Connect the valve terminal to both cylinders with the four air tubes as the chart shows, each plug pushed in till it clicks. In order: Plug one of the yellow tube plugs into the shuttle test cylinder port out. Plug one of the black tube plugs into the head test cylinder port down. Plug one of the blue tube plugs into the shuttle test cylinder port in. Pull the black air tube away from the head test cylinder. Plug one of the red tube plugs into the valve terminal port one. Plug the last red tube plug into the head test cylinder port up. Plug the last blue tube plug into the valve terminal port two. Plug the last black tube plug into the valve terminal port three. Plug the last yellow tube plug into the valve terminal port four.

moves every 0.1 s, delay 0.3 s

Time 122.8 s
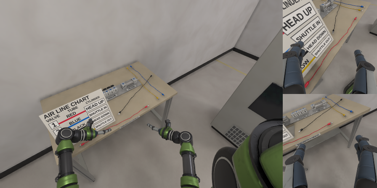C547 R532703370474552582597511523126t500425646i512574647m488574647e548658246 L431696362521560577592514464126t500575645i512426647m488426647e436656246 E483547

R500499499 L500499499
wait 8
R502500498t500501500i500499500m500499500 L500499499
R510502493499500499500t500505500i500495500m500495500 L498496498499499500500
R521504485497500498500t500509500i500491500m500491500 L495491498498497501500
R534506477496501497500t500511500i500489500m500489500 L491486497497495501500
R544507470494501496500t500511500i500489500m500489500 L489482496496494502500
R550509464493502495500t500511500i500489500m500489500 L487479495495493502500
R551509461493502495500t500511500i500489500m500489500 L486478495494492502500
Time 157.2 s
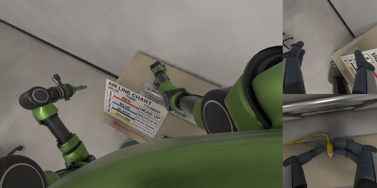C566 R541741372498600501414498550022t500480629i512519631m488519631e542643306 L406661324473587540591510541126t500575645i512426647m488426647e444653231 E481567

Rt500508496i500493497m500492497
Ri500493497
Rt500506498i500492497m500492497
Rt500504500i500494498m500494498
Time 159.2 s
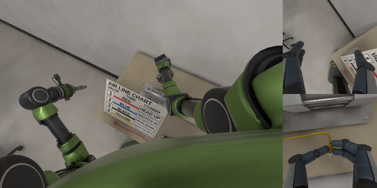C566 R545726376490600502413491548004t500490626i512512630m488512630e545646301 L406661324473587540591510541126t500575645i512426647m488426647e445653231 E481567

R521441505511493512500i500488492m500489493
R517443498513492511500
R513446492516492511500
R509450487517492510500
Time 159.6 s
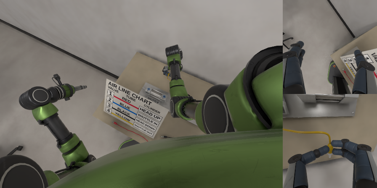C566 R553706381476597509412474539004t500490626i512511630m488512630e550647296 L406661324473587540591510541126t500575645i512426647m488426647e444653230 E481567

R506454484517492510500
R504459484516493509500
R504465485514494507500
R503472488512495506500
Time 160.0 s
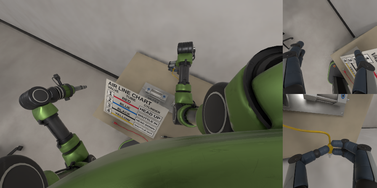C566 R556691379465591521412460527004t500490626i512511630m488512630e551650289 L406661324473587540591510541126t500575645i512426647m488426647e444653231 E481567

R502480491509496504500t500506498i500490493m500491494
R501488494t500505499i500491494m500492495
hold
R500498498501500501500
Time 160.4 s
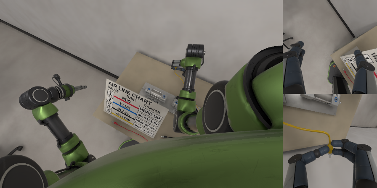C566 R557680375456584532415450514004t500490626i512511630m488512630e552652279 L405661325473587540591510541126t500575645i512426647m488426647e444653231 E481567

hold
hold
hold
B500499495
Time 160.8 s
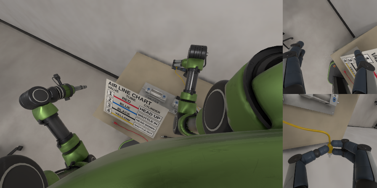C566 R557678375454582534415448512005t500490627i512511630m488512630e552652278 L405661325473587540591510541126t500575645i512426647m488426647e444653231 E481567

B500498483
B500496468
B499495454
B499493443
B499492433
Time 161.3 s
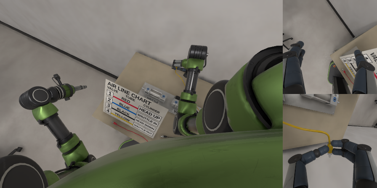C566 R557678375454582534415448512005t500490627i512511630m488512630e552652278 L406661325473587540591509541126t500575645i512426647m488426647e445653231 E481567

B499491426
R501499499 B498490422
B498490422
B499491424
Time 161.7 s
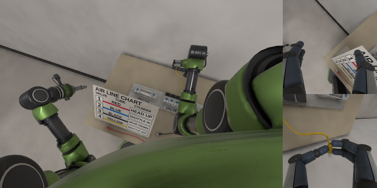C566 R557678375454582534415448512005t500490627i512511630m488512630e554652276 L406661324473587540591510541126t500575645i512426647m488426647e445653232 E481567

B499492428
B499492436
B499493447
B500495460
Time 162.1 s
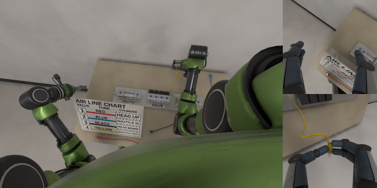C566 R557678374454582534415448512005t500490627i512511630m488512630e552652277 L405661324472587540591510541126t500575645i512426647m488426647e444653230 E481567

B500497474
B500499488
hold
hold
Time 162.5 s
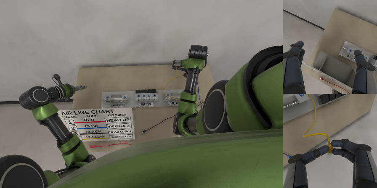C566 R557678375454582534416448512005t500490627i512511630m488512630e551652278 L405661324472587540591510541126t500575645i512426647m488426647e444653231 E481567

hold
hold
hold
hold
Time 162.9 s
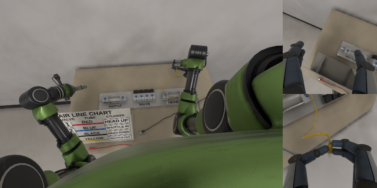C566 R557678375454582534415448512005t500490627i512511630m488512630e552652278 L405661325473587540591510541126t500575645i512426647m488426647e444653231 E481567

R503487497503499502500
R506474495507497505500
R510457492512496508500
R512445490515494510500
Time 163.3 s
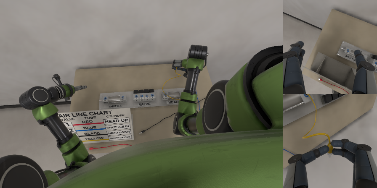C566 R557678375454582534415448512005t500490627i512511630m488512630e552652278 L405661325473587540591510541126t500575645i512426647m488426647e444653231 E481567

R514438488517494511500
R515435488518493511500
R515434487519493511500t500507497i500490493m500491495
R515434487519493511500t500508495i500489491m500490494
